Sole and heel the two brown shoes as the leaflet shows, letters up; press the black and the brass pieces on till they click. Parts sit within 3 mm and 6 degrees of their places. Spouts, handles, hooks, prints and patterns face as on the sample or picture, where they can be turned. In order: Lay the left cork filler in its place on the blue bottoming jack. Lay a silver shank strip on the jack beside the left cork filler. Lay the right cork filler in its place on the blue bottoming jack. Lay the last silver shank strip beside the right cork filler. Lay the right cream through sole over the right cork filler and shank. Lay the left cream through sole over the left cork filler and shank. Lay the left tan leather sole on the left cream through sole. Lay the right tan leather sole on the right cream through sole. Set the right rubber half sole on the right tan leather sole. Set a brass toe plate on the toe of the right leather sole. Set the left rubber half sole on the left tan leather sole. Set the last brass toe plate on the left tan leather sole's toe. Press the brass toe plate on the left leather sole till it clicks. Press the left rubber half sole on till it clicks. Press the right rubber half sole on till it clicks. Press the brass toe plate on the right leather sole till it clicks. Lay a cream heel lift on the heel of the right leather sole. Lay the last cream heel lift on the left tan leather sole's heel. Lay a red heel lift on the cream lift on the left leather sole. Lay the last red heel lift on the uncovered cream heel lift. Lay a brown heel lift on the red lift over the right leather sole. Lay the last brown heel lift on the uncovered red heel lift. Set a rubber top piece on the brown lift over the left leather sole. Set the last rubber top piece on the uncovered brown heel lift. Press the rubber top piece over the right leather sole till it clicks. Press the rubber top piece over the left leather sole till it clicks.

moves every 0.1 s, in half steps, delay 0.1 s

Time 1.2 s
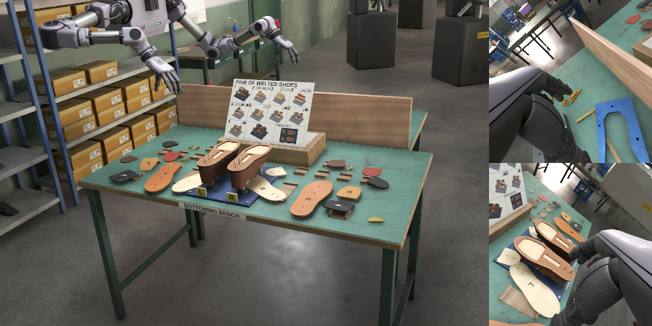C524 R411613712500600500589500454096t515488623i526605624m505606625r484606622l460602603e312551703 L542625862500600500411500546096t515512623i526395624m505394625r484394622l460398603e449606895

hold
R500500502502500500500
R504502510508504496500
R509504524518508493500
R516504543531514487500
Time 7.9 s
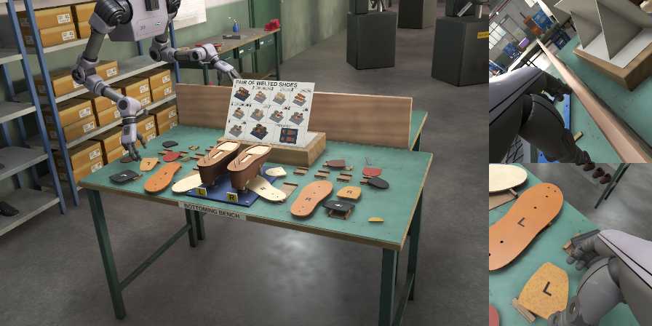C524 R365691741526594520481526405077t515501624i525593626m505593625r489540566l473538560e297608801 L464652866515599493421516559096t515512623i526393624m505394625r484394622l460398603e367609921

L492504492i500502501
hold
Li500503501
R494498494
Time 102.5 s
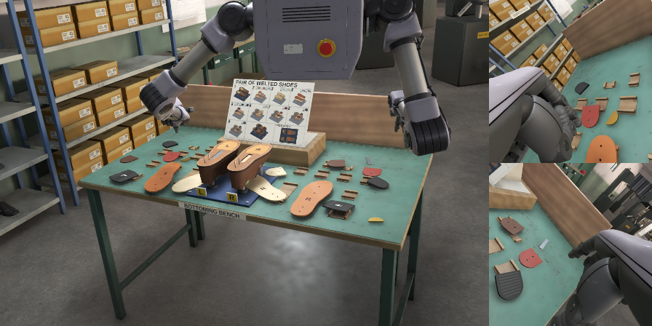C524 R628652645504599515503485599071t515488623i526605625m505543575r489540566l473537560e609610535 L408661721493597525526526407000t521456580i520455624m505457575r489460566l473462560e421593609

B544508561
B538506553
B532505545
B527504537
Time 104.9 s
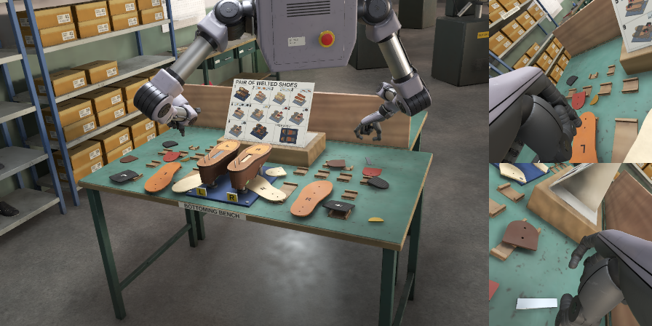C524 R620688722497600502413496549020t515524608i523574610m505543575r489540566l473537560e633616632 L425656696494598519516520403000t521456580i520455624m505457575r489460566l473462560e423590587

R517544531498470494500t500503500i499494500 L613490473496526498500
R511534523498478496500t501500499i500496498m500500499r500500499l500501499 L611490473496526498500
R508520510498488498500t500492500i500498500m500500499r500501500 L603492476494524500500
Rt500496500i500496500m500500499 L591492480496520500500
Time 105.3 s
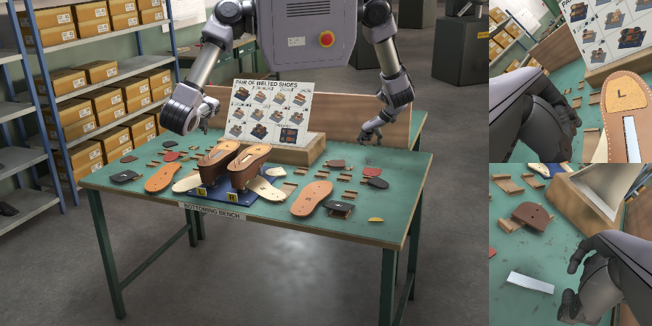C524 R623697728499600500405499530010t516528608i523565609m505544574r489540566l473538559e627616653 L449654690497598518498518402000t521456580i520455624m505457575r489460566l473462560e441601578

Rt500501500m500500501 L571494485496516500500
Rt500504500i500498500m500500501l500500501 L551496488498512500500
Rt500505500r500499500 L524496497
Rt500502499i500498499 L508500498
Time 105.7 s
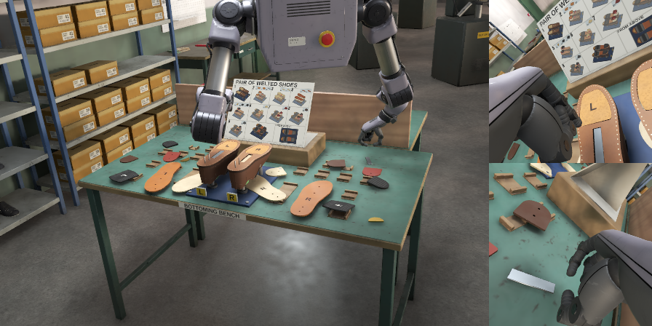C524 R623697729500600500405500530010t516528608i522562610m505543574r489541566l473538559e626616655 L462652688498599516488516402000t521456580i520455624m505457575r489460566l473462560e463609576

R498500500t500507497i499492496m500500497r500500497l500500498
Rt500501500i500501500m500500499r500500499l500499500
Rt500502500i500499500
Rt500499501i501505502m500500502r500500502l500500501
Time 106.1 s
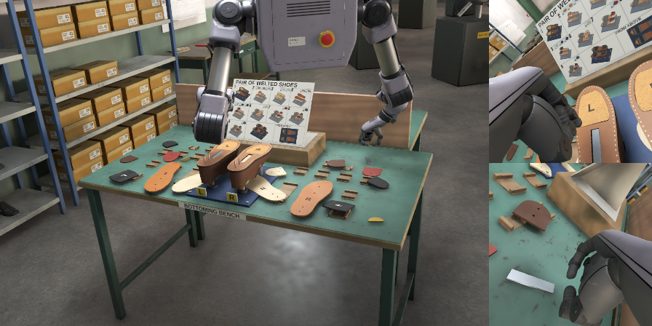C524 R623697729500600500405500530004t516532607i522559608m505544573r489540565l473537559e626616654 L462653687498599516488516402000t521456580i520455624m505457575r489460566l473462560e465610576

R498504496t500496501i501506501m500500501
R497512488t500493501i501508501
R495518480
R495518478t500497500
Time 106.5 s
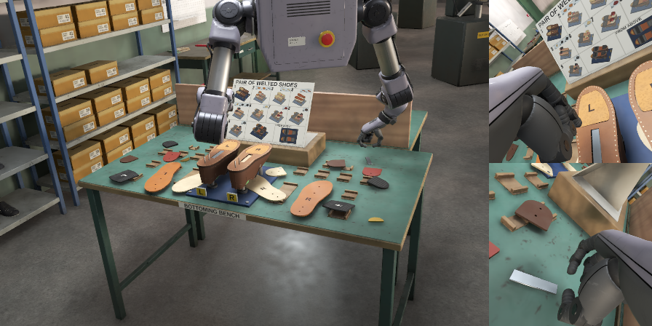C524 R622699726500600500405500530014t516526608i523567610m505543574r489540566l473538560e626616653 L462653687498599516488516402000t521456580i520455624m505457575r489460566l473462560e464610576

R495518480
R493518482
R495514484
hold
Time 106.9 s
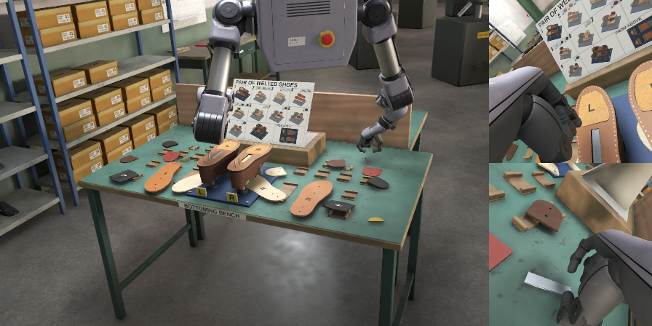C524 R621702722500600500405500530015t516526608i523567610m505543574r489540566l473538560e625617650 L462653687498599516488516402000t521456580i520455624m505457575r489460566l473462560e464610576

R500500500
hold
hold
R496508492
R495516486
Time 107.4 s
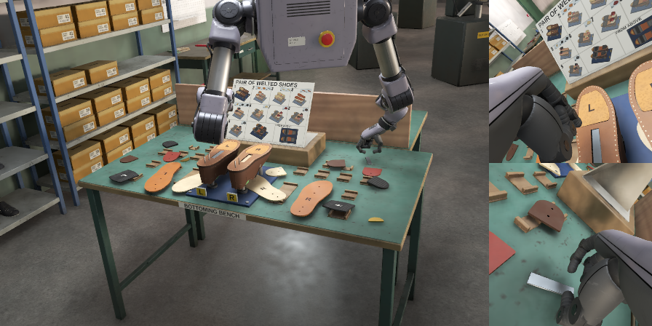C524 R621703722500600500405500530015t516526608i523567610m505543574r489540566l473538560e625617650 L462653687498599516488516402000t521456580i520455624m505457575r489460566l473462560e464610576

R495526488
R498532496
R500530500
R502524500
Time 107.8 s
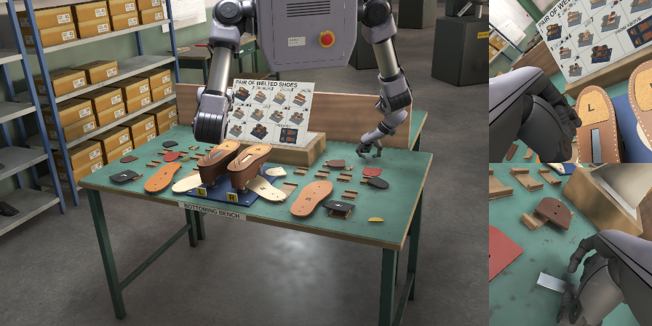C524 R620708720500600500405500530015t516526608i523567610m505543574r489540566l473538560e623618652 L462653687498599516488516402000t521456580i520455624m505457575r489460566l473462560e464610576

R500514500 L500500500
hold
hold
Rt500502500i500498500
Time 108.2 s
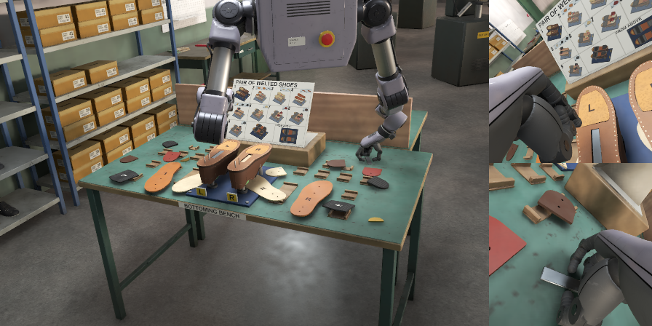C524 R620711720500600500405500530015t516526608i523567610m505543574r489540566l473538560e622617654 L462653687498599516488516402000t521456580i520455624m505457575r489460566l473462560e464610576

Rt500505500i500495500
hold
Ri500495500
Ri500495500
Rt500501500i500495500
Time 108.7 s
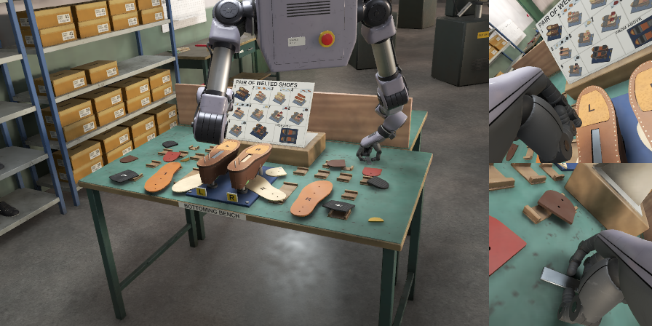C524 R620711720500600500405500530008t516530608i522562610m505543574r489540566l473538560e622617654 L462653688498599516488516402000t521456580i520455624m505457575r489460566l473462560e464610576

Rt500502500i500495500
Rt500499499i500499499
Rt500502499i500498498m500500498r500500498l500500499
Rt501503498i500497497m500500497r500500497l500500497
Rt501505499i500496499m500500497
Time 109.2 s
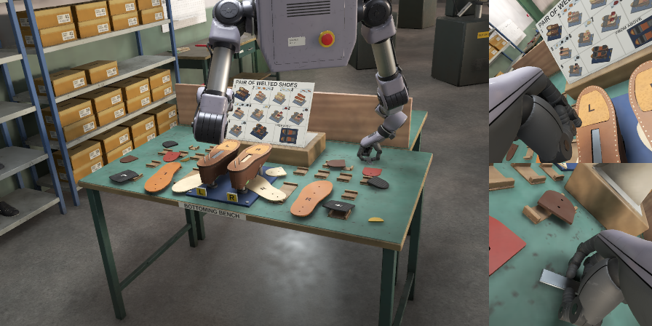C524 R620711720500600500405500530005t516530608i522558609m505544573r489540565l473538559e622617654 L462653688498599516488516402000t521456580i520455624m505457575r489460566l473462560e464610576

R500498500m500500497r500500497
R500494500m500500497r500500497l500500498
R500490498t500504499i500496498m500500497l500500498
R500486500t500505498i500495497m500500497r500500497l500500498
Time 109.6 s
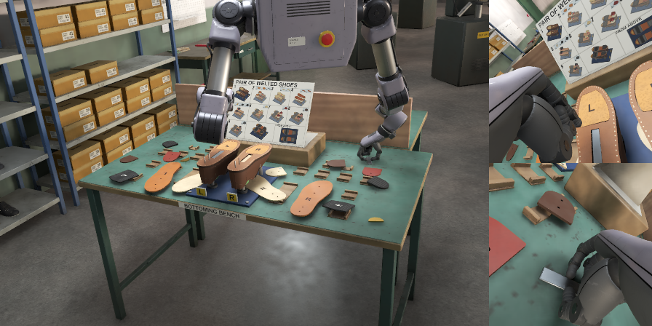C524 R620710720500600500405500530004t516531608i522558610m505544570r489540562l473538556e622617653 L462653688498599516488516402000t521456580i520455624m505457575r489460566l473462560e464610576

R502478500m500500497l500500498
R502474502
R502474500m500501498r500501498l500501498
R500472500
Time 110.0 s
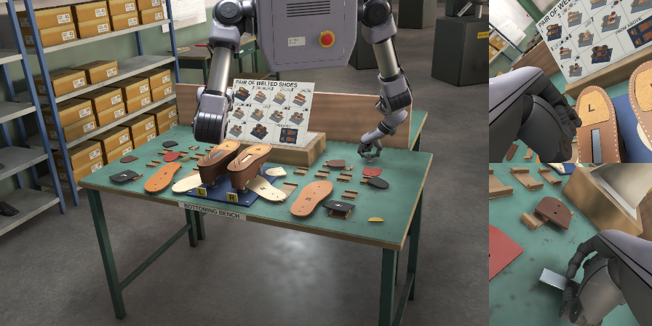C524 R620706720500600500405500530004t516531608i522558610m505544566r489540559l473538554e624618649 L462653687498599516488516402000t521456580i520455624m505457575r489460566l473462560e464610576

R498476500
R498480500
hold
hold
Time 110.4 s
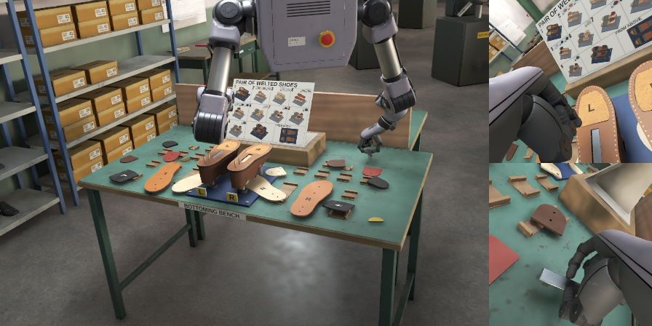C524 R620701720500600500405500530005t516531608i522558610m505545565r488541558l473539553e626618646 L462653688498599516488516402000t521456580i520455624m505457575r489460566l473462560e464610576

hold
hold
R500484500
R500466500500502500500
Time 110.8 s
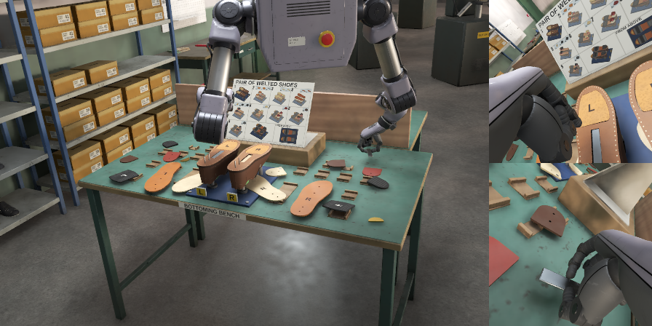C524 R620700720500600500405500530005t516531608i522558610m505545565r488541558l473539553e626618646 L462653688498599516488516402000t521456580i520455624m505457575r489460566l473462560e464610576

R496450498500506498500
R486436495498510498500
R474422491498516496500
R470416489498520496500
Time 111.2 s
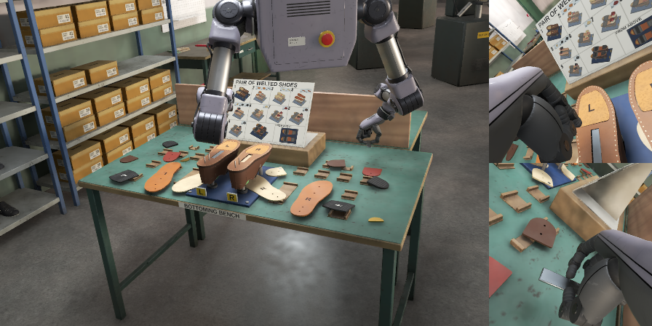C524 R618688719501600499406502535005t516531608i522558610m505545565r488541558l473539553e629618639 L462653687498599516488516402000t521456580i520455624m505457575r489460566l473462560e464610576

R465410486496524496500
R464410488496524496500
R468420491496522496500
R474434491496518496500
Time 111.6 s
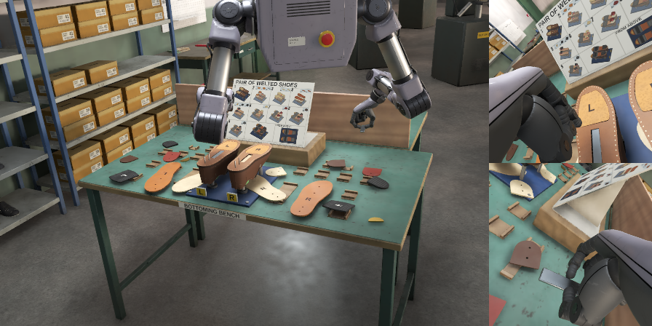C524 R611669716505600497414506551005t516531608i522558610m505545565r488541558l473539553e632617628 L462653688498599516488516402000t521456580i520455624m505457575r489460566l473462560e464610576

R480450493498514498500
R484464495498510500500
R492480498498506500500
hold
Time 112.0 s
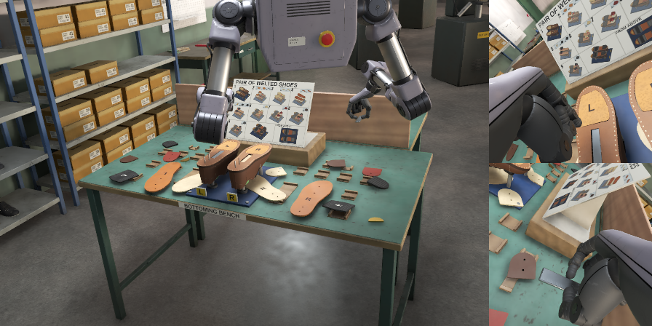C524 R607659715506600495420508559005t515531608i522558610m505545565r488541558l473539553e631618626 L462653687498599516488516402000t521456580i520455624m505457575r489460566l473462560e464610576

hold
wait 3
B499504500
B497511500
B494520499
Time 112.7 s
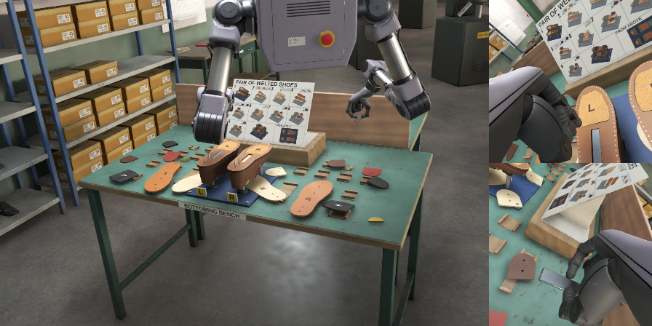C524 R607658715506600495420508559005t515531608i522558610m505545565r488541558l473539553e629618625 L462653687499599516488516402000t521456580i520455624m505457575r489460566l473462560e463610575

B492528499
B490535499
B489541500
B487548500
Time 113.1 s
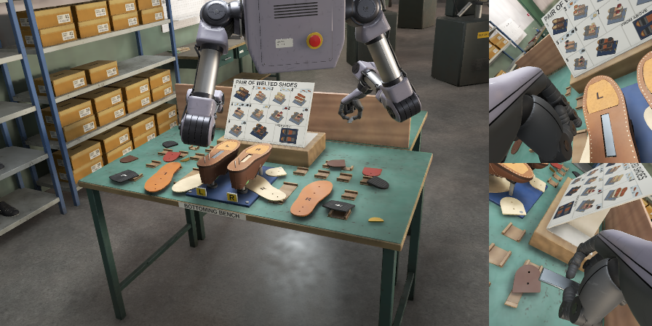C524 R596659711506600495420508559005t515531608i522558610m505545565r488541558l473539553e619618622 L451653684498599516488516402000t521456580i520455624m505457575r489460566l473462560e453610572

B485554499
B484558498
B483562499
R498500500 B482565499
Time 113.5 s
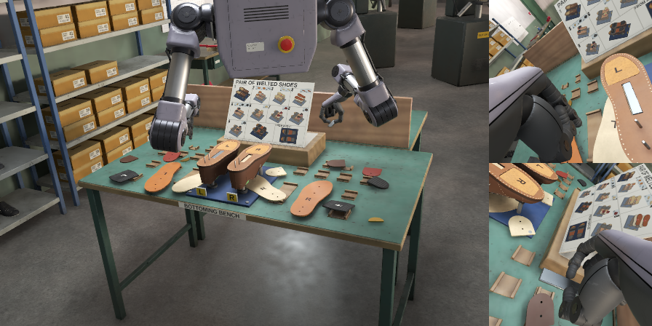C524 R574659703506600495420508559005t515531608i522558610m505545565r488541558l473539553e597618614 L429653676498599516488516402000t521456580i520455624m505457575r489460566l473462560e431610565

B482567499
B481569499
B482568499
B482568498
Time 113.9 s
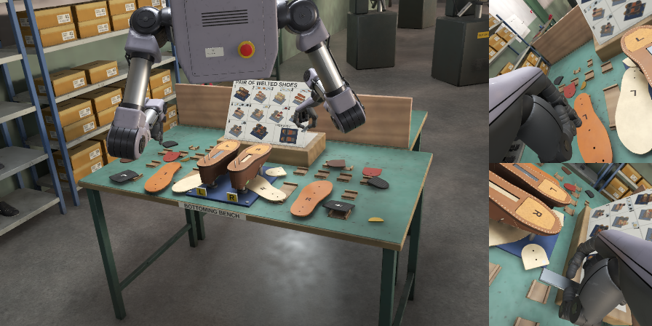C524 R546659693506600495420508560005t515531608i522558610m505545565r488541558l473539553e569618604 L401652667498599516487516402000t521456580i520455624m505457575r489460566l473462560e402610555

B482566498
B482563499
B483559499
B485556499
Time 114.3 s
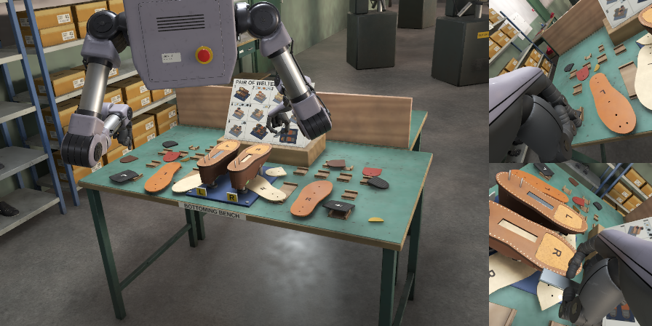C524 R518659684506600494420508560005t515531608i522558610m505545565r488541558l473539553e541618594 L373653658498599516487516402000t521456580i520455624m505457575r489460566l473462560e374610546

B487550499
B488543500
B490537500
B492530499
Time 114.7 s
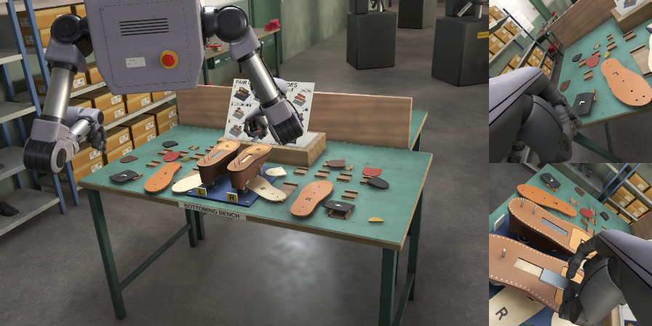C524 R497659677506600495421508560005t515531608i522558610m505545565r488541558l473539553e519618587 L352652651499599516487516402000t521456580i520455624m505457575r489460566l473462560e352610539

B494522499
B496514500
hold
hold
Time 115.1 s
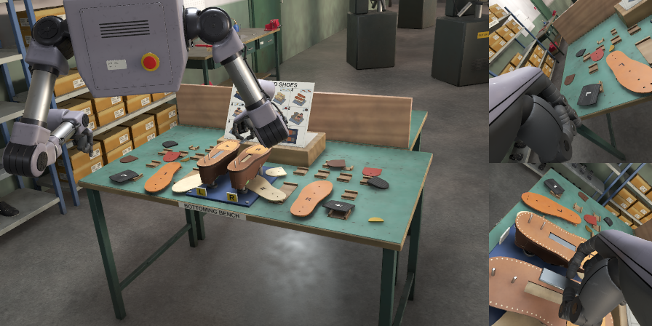C524 R487659673506600494421508560005t515531608i522558610m505545565r488541558l473539553e509618584 L342653648499599516486516402000t521456580i520455624m505457575r489460566l473462560e342610536

hold
hold
hold
R500516500
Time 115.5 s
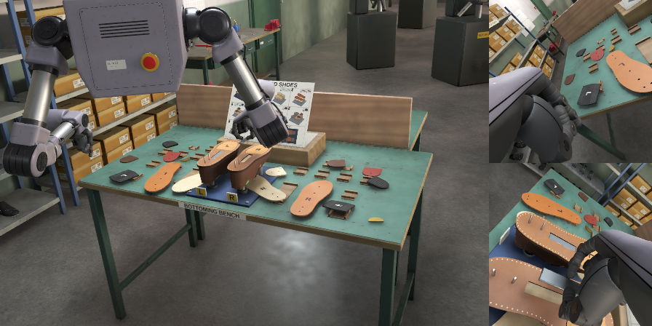C524 R487659673506600495421508560005t515531608i522558610m505545565r488541558l473539553e509618584 L342653648499599516487516402000t521456580i520455624m505457575r489460566l473462560e342610536

R498532500
R496546500
R498554500500498500500
R500552500
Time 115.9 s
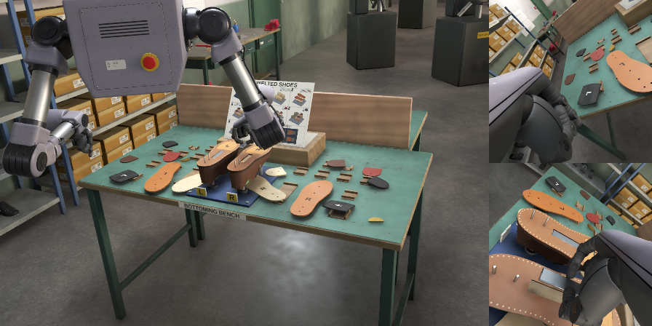C524 R486666673506600494420508560005t515531608i522558610m505545565r488541558l473539553e504620583 L342653648499599516487516402000t521456580i520455624m505457575r489460566l473462560e342610536

R500538500
R500522500
hold
hold
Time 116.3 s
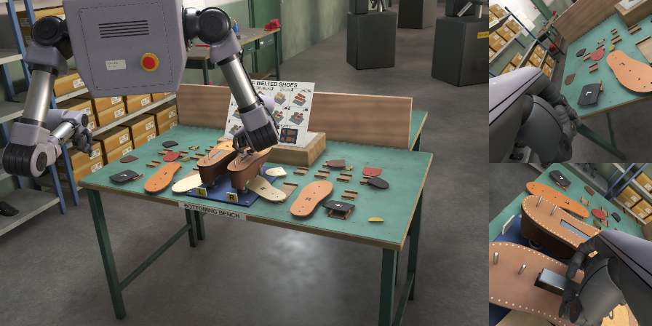C524 R486673673506600494420508559005t515531608i522558610m505545565r488541558l473539553e502621584 L342653648499599516487516402000t521456580i520455624m505457575r489460566l473462560e342610536

hold
R502504498506500508500
R504510498509500516500
R508514498507500518500
